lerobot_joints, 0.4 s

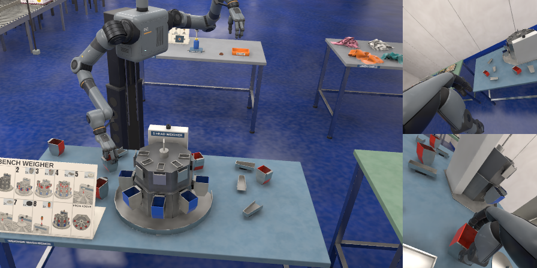R joints -48 17 11 110 29 -32 -2, 226 -476 787, -1 1 -100, 95 -31 -1, 47, tips 17 13 124, 26 77 125, 6 76 125, -13 40 64. L joints 22 72 17 131 90 -94 17, 469 281 1313, 1 1 -100, -86 51 0, 69, tips 17 -4 124, 27 -89 125, 6 -89 125, -13 -40 67. Torso joints 792. Base. Camera 1412 -1553 1865, -45 74 -51, 84 54 5
{"right_j1.pos": -47.8, "right_j2.pos": 17.0, "right_j3.pos": 11.1, "right_j4.pos": 110.3, "right_j5.pos": 29.2, "right_j6.pos": -31.6, "right_j7.pos": -2.4, "right_grip.pos": 49, "right_thumb_x.pos": 16.7, "right_thumb_y.pos": 13.2, "right_thumb_z.pos": 123.8, "right_index_x.pos": 26.2, "right_index_y.pos": 76.6, "right_index_z.pos": 124.7, "right_middle_x.pos": 5.6, "right_middle_y.pos": 76.5, "right_middle_z.pos": 124.5, "right_ring_x.pos": -13.2, "right_ring_y.pos": 40.4, "right_ring_z.pos": 63.9, "left_j1.pos": 21.8, "left_j2.pos": 72.1, "left_j3.pos": 16.5, "left_j4.pos": 130.7, "left_j5.pos": 89.8, "left_j6.pos": -94.0, "left_j7.pos": 16.8, "left_grip.pos": 72, "left_thumb_x.pos": 17.0, "left_thumb_y.pos": -3.6, "left_thumb_z.pos": 123.7, "left_index_x.pos": 27.4, "left_index_y.pos": -89.2, "left_index_z.pos": 124.9, "left_middle_x.pos": 5.6, "left_middle_y.pos": -89.2, "left_middle_z.pos": 124.6, "left_ring_x.pos": -13.1, "left_ring_y.pos": -40.5, "left_ring_z.pos": 66.7, "t1.pos": 792.1, "forward.pos": 0.0, "left.pos": 0.0, "turn_left.pos": 0.0}

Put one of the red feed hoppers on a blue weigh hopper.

{"right_j1.pos": -49.2, "right_j2.pos": 18.6, "right_j3.pos": 13.1, "right_j4.pos": 116.7, "right_j5.pos": 29.3, "right_j6.pos": -36.8, "right_j7.pos": 0.5, "right_grip.pos": 33, "right_thumb_x.pos": 18.6, "right_thumb_y.pos": 33.9, "right_thumb_z.pos": 119.9, "right_index_x.pos": 25.3, "right_index_y.pos": 65.2, "right_index_z.pos": 122.8, "right_middle_x.pos": 5.6, "right_middle_y.pos": 65.0, "right_middle_z.pos": 121.8, "right_ring_x.pos": -13.2, "right_ring_y.pos": 40.4, "right_ring_z.pos": 60.3, "left_j1.pos": 21.8, "left_j2.pos": 72.1, "left_j3.pos": 16.4, "left_j4.pos": 130.6, "left_j5.pos": 89.8, "left_j6.pos": -93.9, "left_j7.pos": 16.8, "left_grip.pos": 72, "left_thumb_x.pos": 17.1, "left_thumb_y.pos": -3.7, "left_thumb_z.pos": 123.6, "left_index_x.pos": 27.6, "left_index_y.pos": -88.9, "left_index_z.pos": 124.8, "left_middle_x.pos": 5.6, "left_middle_y.pos": -88.9, "left_middle_z.pos": 124.6, "left_ring_x.pos": -13.2, "left_ring_y.pos": -40.4, "left_ring_z.pos": 66.8, "t1.pos": 792.2, "forward.pos": 0.0, "left.pos": 0.0, "turn_left.pos": 0.0}
